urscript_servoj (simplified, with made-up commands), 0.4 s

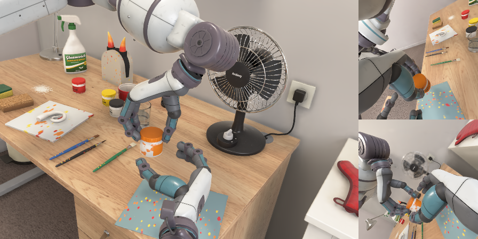R joints 79 26 -51 103 -67 34 -146, 659 185 193, -53 85 2, 85 53 1, 79, tips 21 8 153, 30 107 154, 6 108 154. L joints -28 134 64 101 129 -109 -140, 628 269 202, 0 0 -100, 98 -20 0, 46, tips 18 -22 153, 30 -89 155, 7 -87 154. Torso joints 276. Camera 637 -347 594, 8 86 -50, 100 -4 8
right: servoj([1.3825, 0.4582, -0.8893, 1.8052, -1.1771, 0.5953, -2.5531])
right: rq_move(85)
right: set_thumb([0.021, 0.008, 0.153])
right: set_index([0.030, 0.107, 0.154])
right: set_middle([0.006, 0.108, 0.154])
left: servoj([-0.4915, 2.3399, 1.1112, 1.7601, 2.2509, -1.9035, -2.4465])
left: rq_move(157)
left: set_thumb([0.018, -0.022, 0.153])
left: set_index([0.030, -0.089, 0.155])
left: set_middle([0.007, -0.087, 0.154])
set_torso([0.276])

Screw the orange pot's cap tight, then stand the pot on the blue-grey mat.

right: servoj([1.3357, 0.5312, -0.8704, 1.8601, -1.1762, 0.5638, -2.5761])
right: rq_move(84)
right: set_thumb([0.021, 0.007, 0.153])
right: set_index([0.030, 0.108, 0.154])
left: servoj([-0.6192, 2.4077, 1.0746, 1.6138, 2.2584, -1.7448, -2.3484])
left: rq_move(190)
left: set_thumb([0.025, -0.060, 0.143])
left: set_index([0.029, -0.065, 0.148])
left: set_middle([0.007, -0.076, 0.150])
